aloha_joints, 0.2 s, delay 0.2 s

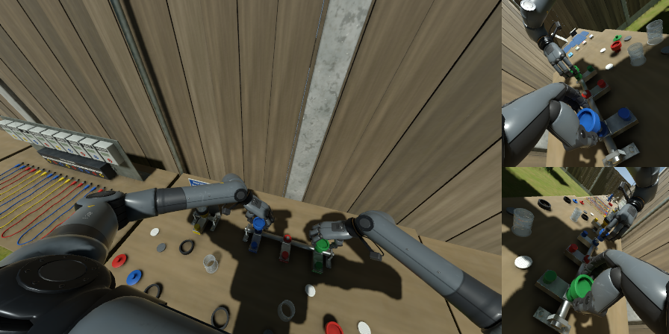R joints 25 56 -47 103 89 -56 -59, 472 -169 107, 1 1 -100, 0 100 1, 45, tips 17 17 124, 26 78 125, 6 80 125, -15 73 121. L joints 35 54 -59 106 84 -50 -45, 476 94 124, 0 -1 -100, -2 100 -1, 45, tips 16 -16 123, 26 -77 124, 6 -79 125, -15 -72 121. Torso joints 835. Base. Camera 129 24 775, 70 21 -68, 29 -96 0
[0.614, 0.935, -1.028, 1.846, 1.471, -0.873, -0.792, 0.47, 0.016, -0.016, 0.123, 0.026, -0.077, 0.124, 0.006, -0.079, 0.125, -0.015, -0.072, 0.121, 0.437, 0.985, -0.829, 1.796, 1.548, -0.978, -1.036, 0.47, 0.017, 0.017, 0.124, 0.026, 0.078, 0.125, 0.006, 0.080, 0.125, -0.015, 0.073, 0.121, 0.835, 0.000, 0.000, 0.000]

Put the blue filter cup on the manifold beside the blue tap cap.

[0.605, 0.921, -1.037, 1.824, 1.463, -0.862, -0.808, 0.31, 0.018, -0.030, 0.121, 0.025, -0.068, 0.123, 0.006, -0.072, 0.123, -0.015, -0.071, 0.121, 0.436, 0.984, -0.828, 1.794, 1.551, -0.978, -1.039, 0.32, 0.018, 0.032, 0.122, 0.025, 0.069, 0.124, 0.006, 0.073, 0.123, -0.015, 0.073, 0.121, 0.835, 0.000, 0.000, 0.000]
